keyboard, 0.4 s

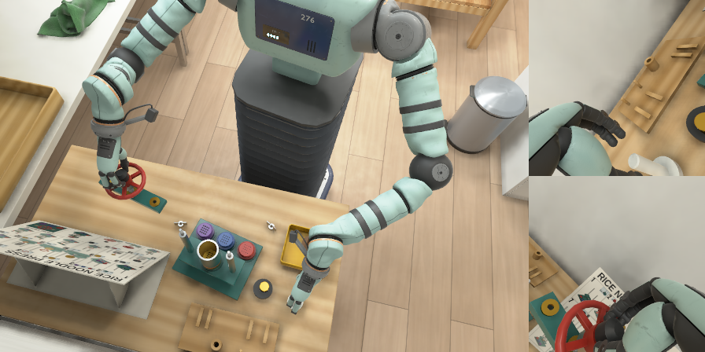R -301 789 395, 0 100 0, -25 0 -97, 20, tips 13 20 104, 20 52 106, 5 53 105. L 100 1052 193, 1 100 0, 42 0 91, 40, tips 13 -13 104, 20 -65 106, 5 -66 105. Base. Camera 1164, 1 89 45, 100 -1 0

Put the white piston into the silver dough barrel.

R> x15 L> d1 f21 s2 j1 x17 thumb 0 -6 0 index 0 8 0 middle 0 7 0
